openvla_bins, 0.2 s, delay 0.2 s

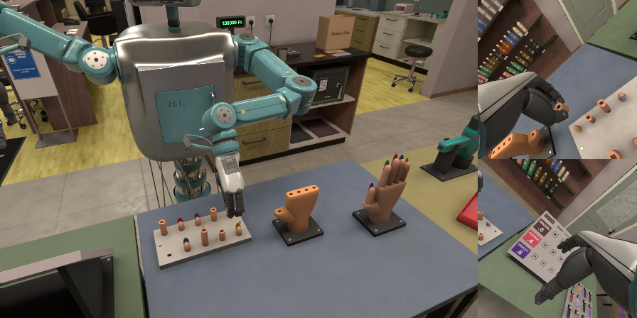R -485 -60 593, 1 83 56, 36 51 -78, 96, tips 15 -12 123, 21 106 124, 4 106 125. L -21 123 705, 1 84 55, -37 -51 78, 13, tips 15 -30 124, 21 -59 126, 4 -58 125. Base. Camera 1431, -1 -83 -56

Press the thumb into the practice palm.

128 128 128 128 128 128 255 128 128 128 128 128 128 128 128 128 159 121 134 127 126 127 0 128 128 128 128 128 128 128 128 128 128 128 128
